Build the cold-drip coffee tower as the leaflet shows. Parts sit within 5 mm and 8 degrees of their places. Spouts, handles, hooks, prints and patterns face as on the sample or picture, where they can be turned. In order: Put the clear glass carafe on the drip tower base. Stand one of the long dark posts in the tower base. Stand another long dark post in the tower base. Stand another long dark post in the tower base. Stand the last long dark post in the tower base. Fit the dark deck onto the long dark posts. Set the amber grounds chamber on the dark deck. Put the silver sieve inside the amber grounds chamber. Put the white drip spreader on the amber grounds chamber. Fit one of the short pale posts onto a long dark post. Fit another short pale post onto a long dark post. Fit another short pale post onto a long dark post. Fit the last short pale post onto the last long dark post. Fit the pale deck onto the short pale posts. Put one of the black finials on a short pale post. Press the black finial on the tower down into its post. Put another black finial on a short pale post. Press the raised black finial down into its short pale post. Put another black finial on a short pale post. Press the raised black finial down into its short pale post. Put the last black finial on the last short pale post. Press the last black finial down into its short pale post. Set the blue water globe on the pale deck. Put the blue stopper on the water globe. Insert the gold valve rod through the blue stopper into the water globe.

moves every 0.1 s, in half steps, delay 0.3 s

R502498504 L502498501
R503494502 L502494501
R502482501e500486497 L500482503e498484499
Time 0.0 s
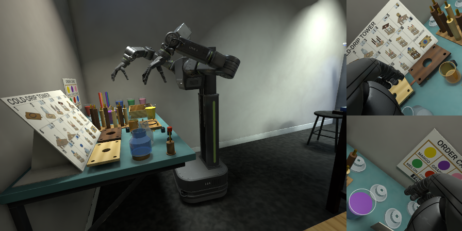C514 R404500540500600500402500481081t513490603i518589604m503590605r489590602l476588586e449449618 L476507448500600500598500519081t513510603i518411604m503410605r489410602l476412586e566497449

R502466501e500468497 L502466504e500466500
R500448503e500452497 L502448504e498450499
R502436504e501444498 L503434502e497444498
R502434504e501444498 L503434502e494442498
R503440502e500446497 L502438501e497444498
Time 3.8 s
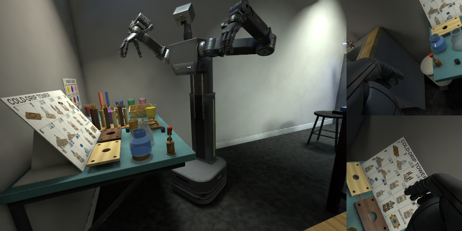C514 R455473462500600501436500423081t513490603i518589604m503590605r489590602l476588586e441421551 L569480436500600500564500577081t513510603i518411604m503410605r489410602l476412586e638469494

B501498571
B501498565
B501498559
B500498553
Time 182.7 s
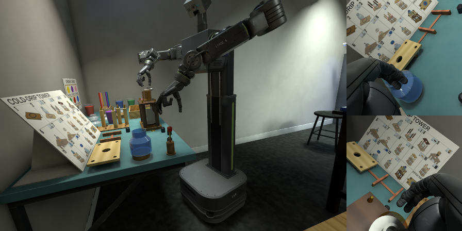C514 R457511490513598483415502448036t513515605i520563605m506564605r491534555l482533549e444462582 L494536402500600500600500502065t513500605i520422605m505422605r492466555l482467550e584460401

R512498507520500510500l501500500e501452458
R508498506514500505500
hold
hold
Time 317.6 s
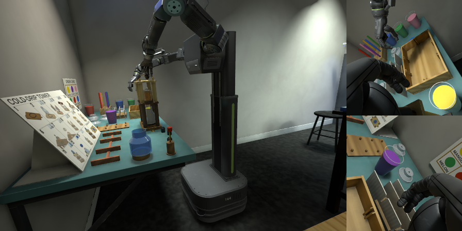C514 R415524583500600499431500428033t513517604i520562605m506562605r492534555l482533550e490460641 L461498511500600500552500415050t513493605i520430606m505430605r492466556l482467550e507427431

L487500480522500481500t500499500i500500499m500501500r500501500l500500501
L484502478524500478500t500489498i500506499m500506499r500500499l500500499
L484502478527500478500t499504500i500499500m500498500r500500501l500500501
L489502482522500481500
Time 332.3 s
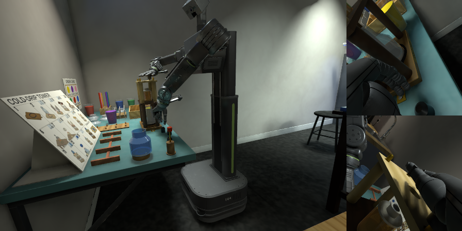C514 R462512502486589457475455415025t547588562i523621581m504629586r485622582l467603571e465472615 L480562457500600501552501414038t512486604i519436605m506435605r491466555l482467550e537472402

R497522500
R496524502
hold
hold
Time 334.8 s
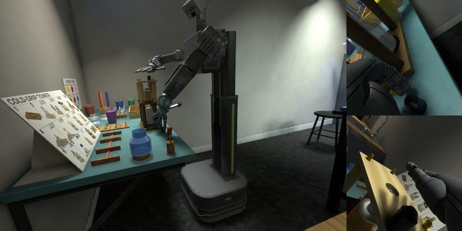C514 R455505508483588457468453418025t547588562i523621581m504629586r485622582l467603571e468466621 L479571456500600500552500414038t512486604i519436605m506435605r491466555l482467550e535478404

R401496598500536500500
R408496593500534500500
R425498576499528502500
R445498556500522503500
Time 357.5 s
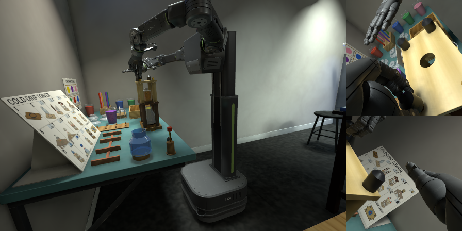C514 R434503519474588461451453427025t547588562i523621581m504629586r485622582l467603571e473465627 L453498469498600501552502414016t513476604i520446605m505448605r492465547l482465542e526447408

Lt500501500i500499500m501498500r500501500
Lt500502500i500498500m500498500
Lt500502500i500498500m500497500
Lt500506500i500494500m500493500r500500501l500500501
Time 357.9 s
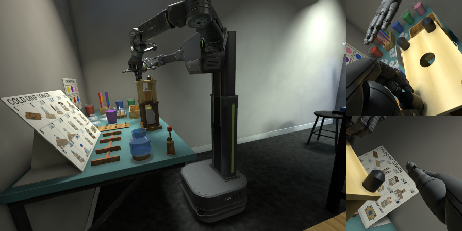C514 R434504519474588461451453427025t547588562i523621581m504629586r485622582l467603571e473465626 L453499469498600501552502414019t513477604i521445605m505447605r492465547l482465542e526447408

Lt500507500i499492500m500491500r500501503l500501503
Lt500506500m500492500l500502505
Lr500501506l500501503
hold
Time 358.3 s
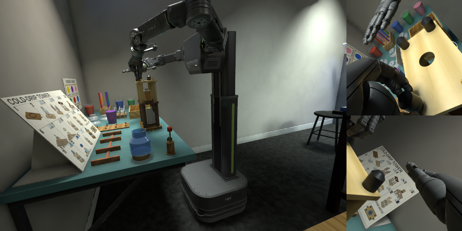C514 R434503519474588461451453427025t547588562i523621581m504629586r485622582l467603571e473465627 L453499469498600501552502414030t513482604i520439605m505440605r492465548l482465543e526447407

Ll500500501
R504498498 L503496500r500500502
R508498483 L503480500l500500502
R515498464 L505460496500502500500r500500501
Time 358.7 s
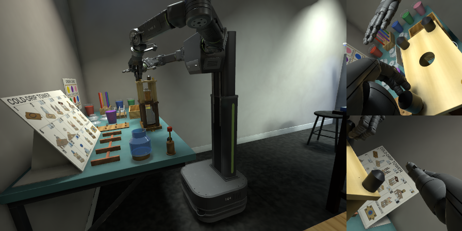C514 R434504519474588461451453427025t547588562i523621581m504629586r485622582l467603571e473465627 L453499469498600501552502414037t513485604i520435605m505435605r492466553l481466547e526447407

R523498432500502500500 L520444477500504500500r500500501l501501502
R532498404 L536444452500506500500
R539498382e434520391 L555480426500508500500l501500501e567508470
R544498368499504502500e434522371 L566522409500508500500l500500501
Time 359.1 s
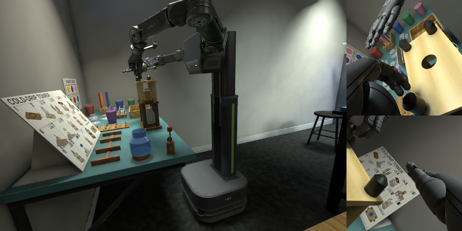C514 R435504516474588461450453427025t547588562i523621581m504629586r485622582l467603571e472466625 L453495468498600501551502414038t513486604i520435605m505435605r492466555l481467548e526447407

R545496364e442522361 L572560401500508497500
R546496362499504502500e452522351 L574578401
R548498363500504500500e463518350 L574584401498506499500
R546498365e475514346 L574584401498506499500
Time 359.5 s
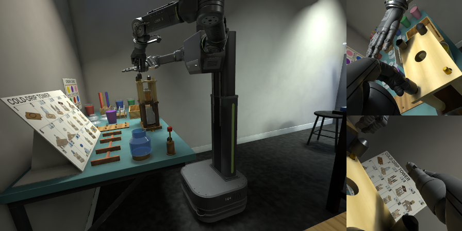C514 R441503495473588462449453428025t547588562i523621581m504629586r485622582l467603571e459470604 L463494455498600501547502412038t513486604i520435605m505435605r492466556l482467550e540449402

R544500371499504502500e488514353 L574584401498506499500
R540508383 L573586402498506499500
R531520416499502502500 L571590406498506499500
R520530450 L569594412498506499500
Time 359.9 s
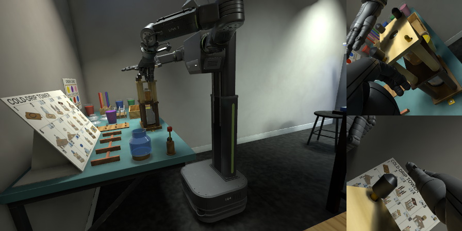C514 R447504475473589463448454429025t547588562i523621581m504629586r485622582l467603571e455472586 L473507440499600501545502411038t513486604i520435605m505435605r492466556l482467550e551455399

R510526480 L560606423498506499500
L551618436497506498500
R502506501 L536632455497506498500
L524640471496506499500
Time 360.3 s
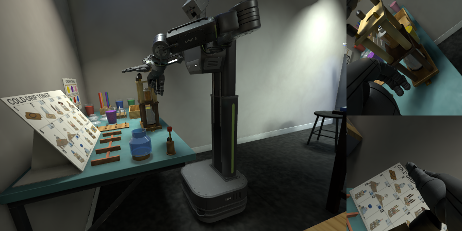C514 R452507462472588463447453429025t547588562i523621581m504629586r485622582l467603571e455475569 L484522425499600501542502409038t513486604i520435605m505435605r492466556l482467550e562461398

L514640485497506500500e449530502
L506634495497506500500e439532504
L504610501
L503582502
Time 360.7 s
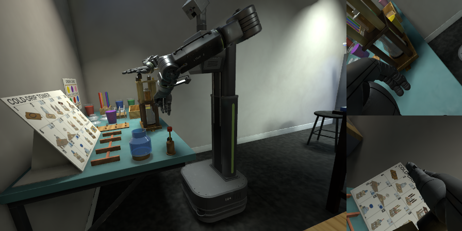C514 R452508461471588463447453429025t547588562i523621581m504629586r485622582l467603571e455477567 L489546417500600501538501408038t513486604i520435605m505435605r492466556l482467550e560467398

L503548502
hold
hold
hold
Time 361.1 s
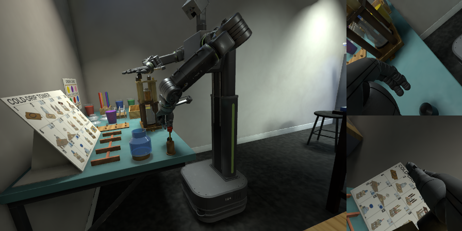C514 R452508461471588463447453429025t547588562i523621581m504629586r485622582l467603571e455477567 L490561417500600500536500407038t513486604i520435605m505435605r492466556l482467550e553471399

hold
R500506503
R500514503
R500518503
R500518503
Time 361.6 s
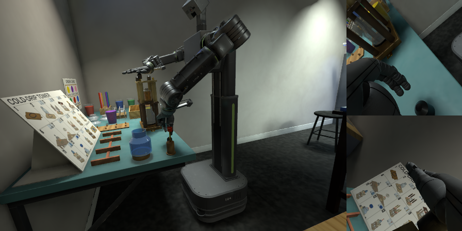C514 R452508461471588463447453429025t547588562i523621581m504629586r485622582l467603571e455477568 L490562417500600500536500407038t513486604i520435605m505435605r492466556l482467550e553472399

R500518503
R503518502
R500522503
R500522503
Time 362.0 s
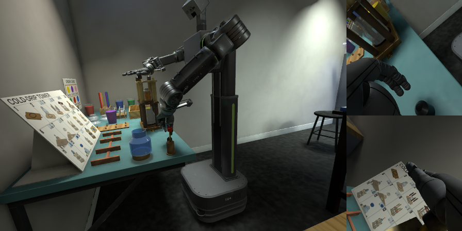C514 R452511461471588463447453429025t547588562i523621581m504629586r485622582l467603571e456479568 L490562417500600500536500407038t513486604i520435605m505435605r492466556l482467550e553472399

R499520502
hold
hold
hold
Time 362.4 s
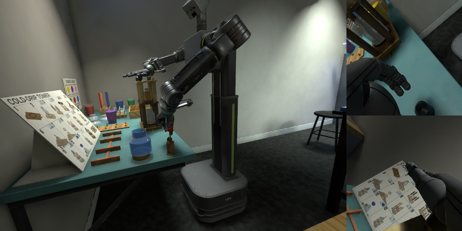C514 R452512461471588463447453429025t547588562i523621581m504629586r485622582l467603571e456479567 L490562417500600500536500407038t513486604i520435605m505435605r492466556l482467550e553472399

R498520503e502508501
R496526502
R496530502
R495534504
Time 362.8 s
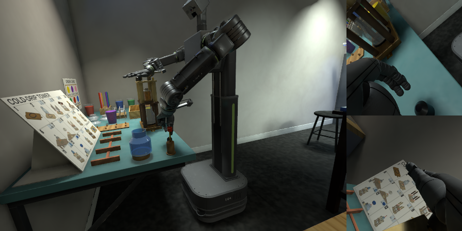C514 R452513461471589464447454429025t547588562i523621581m504629586r485622582l467603571e456480567 L490562417500600500536500407038t513486604i520435605m505435605r492466556l482467550e553472399

R495536504
hold
hold
hold
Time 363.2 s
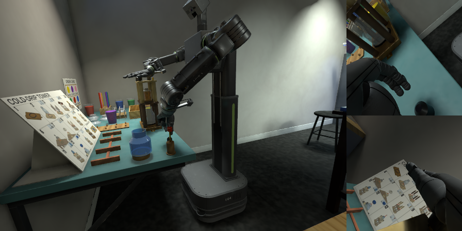C514 R452513461471589464448454428025t547588562i523621581m504629586r485622582l467603571e456479567 L490562417500600500536500407038t513486604i520435605m505435605r492466556l482467550e552472399

hold
hold
R497508500 L499512502500502500500
R496490502 L497524500
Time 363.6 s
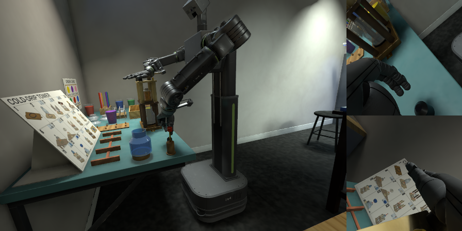C514 R452514462472589465447455428025t547588562i523621581m504629586r485622582l467603571e456479567 L490562417500600500536500407038t513486604i520435605m505435605r492466556l482467550e552472399

R495460506 L497538500
R494434521494500501500e492464521 L499544502
R491432556496496502500e489458562 L503542502
R484450591497492500500e493462600 L505534504
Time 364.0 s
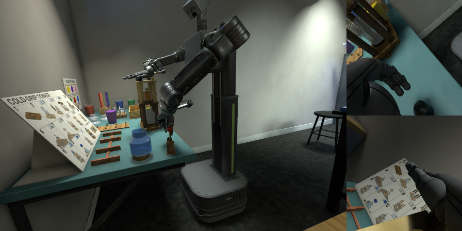C514 R452514461472589465447455428025t547588562i523621581m504629586r485622582l467603571e456479567 L490564417500600500536500407038t513486604i520435605m505435605r492466556l482467550e552473399

R478474619498490499500e502472631 L503522502
R472488631500488500500e513476642
R470496637500488500500e527480648 L500504503
R471496636500488500500e538478649
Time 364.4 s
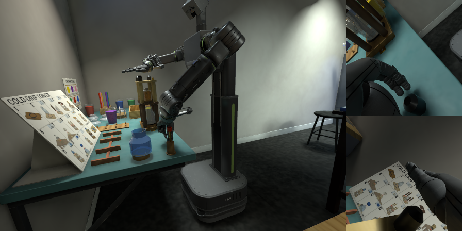C514 R450505468472588462448453428025t547587562i523621581m504629586r485622582l467603571e454474575 L490571416500600500536500407038t513486604i520435605m505435605r492466556l482467550e549476400

R472496631500490500500e547474640
R476496622500490500500e552470624
R480498600501492498500
R485498574
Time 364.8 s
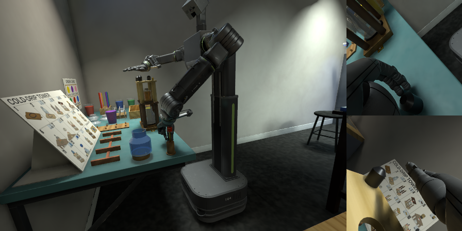C514 R444504491475588460454453425025t547587562i523621581m504629586r485622582l467603571e459469604 L489572417500600500536500407038t513486604i520435605m505435605r492466556l482467550e548477400

R492500544
R496500522500498500500
hold
hold
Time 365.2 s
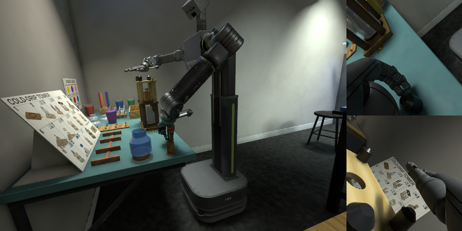C514 R441503506477588459457453423025t547587562i523621581m504629586r485622582l467603571e466466617 L489572417500600500536500407038t513486604i520435605m505435605r492466556l482467550e548477400

hold
hold
Lt500496500i500504500m500504500
hold
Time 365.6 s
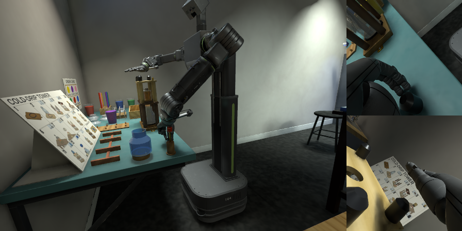C514 R441503508477588459457453423025t547587562i523621581m504629586r485622582l467603571e467466618 L489572417500600500536500407038t513486604i520435605m505435605r492466556l482467550e548477400

Lt500496500i500505500m500504500
Lt500496500i500504500m500504500
Li500504500m500504500
Lt500497500i500504500m500504500
Lt500497500i500504500m500504500
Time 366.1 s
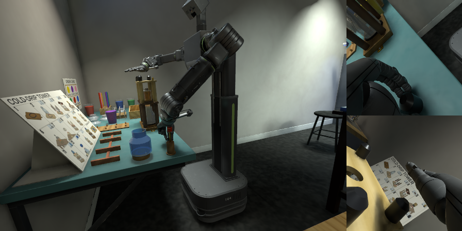C514 R441503508477588459457453423025t547587562i523621581m504629586r485622582l467603571e467465618 L489572417500600500536500407030t513482604i520440605m505439605r492466556l482467550e548477400

Lt500497500i500504500m500504500
Lt500496500i500504500m500504500
Lt500501500i500499500m500504500
Li500499500m500502500
